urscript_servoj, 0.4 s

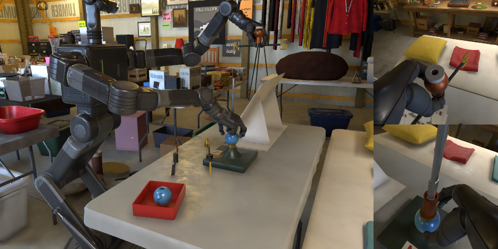R joints 76 17 -86 72 -125 44 -110, 611 51 132, -3 46 -89, 100 8 1, 58, tips 16 10 125, 24 84 126, 6 84 126, -11 43 56, -22 42 51. L joints 92 28 -36 63 46 -90 58, 672 262 486, 27 -45 -85, -86 -51 0, 20, tips 15 -28 124, 24 -63 125, 6 -64 126, -10 -43 56, -22 -42 51. Torso joints 314. Base. Camera 870 -1120 510, -35 90 -27, 93 36 -1
servoj([1.3217, 0.2923, -1.4938, 1.2633, -2.1792, 0.7617, -1.9275]) # right
rq_move(100) # right
set_thumb([0.016, 0.010, 0.125]) # right
set_index([0.024, 0.084, 0.126]) # right
set_middle([0.006, 0.084, 0.126]) # right
set_ring([-0.011, 0.043, 0.056]) # right
set_little([-0.022, 0.042, 0.051]) # right
servoj([1.6082, 0.4937, -0.6350, 1.0997, 0.8047, -1.5736, 1.0051]) # left
rq_move(201) # left
set_thumb([0.015, -0.028, 0.124]) # left
set_index([0.024, -0.063, 0.125]) # left
set_middle([0.006, -0.064, 0.126]) # left
set_ring([-0.010, -0.043, 0.056]) # left
set_little([-0.022, -0.042, 0.051]) # left
set_torso([0.314])
set_base([0.000, 0.000, 0.0000])

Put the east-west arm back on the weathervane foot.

servoj([1.3321, 0.4559, -1.4907, 1.4301, -2.0749, 0.7565, -2.0516]) # right
rq_move(98) # right
set_middle([0.006, 0.083, 0.126]) # right
set_ring([-0.010, 0.040, 0.062]) # right
set_little([-0.021, 0.040, 0.058]) # right
servoj([1.6095, 0.4936, -0.6349, 1.0989, 0.8048, -1.5742, 1.0047]) # left
rq_move(241) # left
set_thumb([0.018, -0.050, 0.117]) # left
set_index([0.022, -0.052, 0.121]) # left
set_middle([0.006, -0.054, 0.121]) # left
set_ring([-0.011, -0.043, 0.056]) # left
